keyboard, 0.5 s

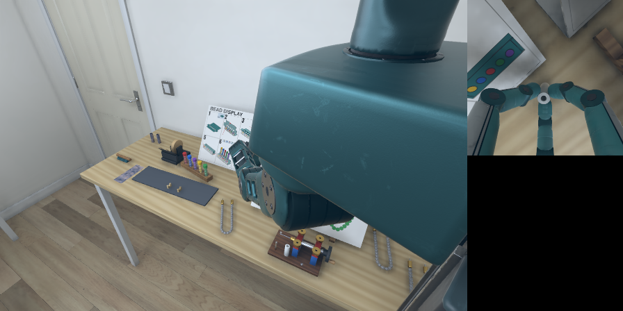R 95 688 850, 32 94 11, -18 17 -97, 12, tips 0 -16 152, 11 7 152, -13 7 152. Base. Camera 738, -2 56 83, 100 3 0

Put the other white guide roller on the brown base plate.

> a16 r98 w34 i5 e3 j2 x12 index -1 -1 0 middle 1 0 -1
